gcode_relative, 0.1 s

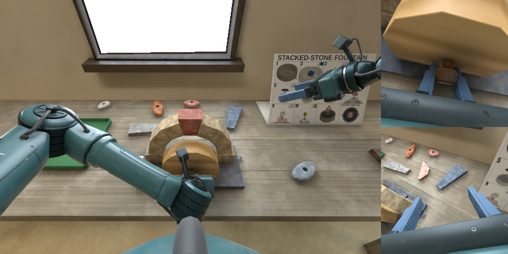R 563 -307 245, 60 49 -64, 63 -77 0, 84. L 393 0 48, 68 1 -73, 1 -100 0, 29. Base. Head 0 42. Camera 113 0 510, 74 0 -67, 0 -100 0

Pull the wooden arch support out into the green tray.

T2 G91 G1 X-3.1 Y0.3 Z10.0 A-0.2 B0.0 C0.2 S1.0
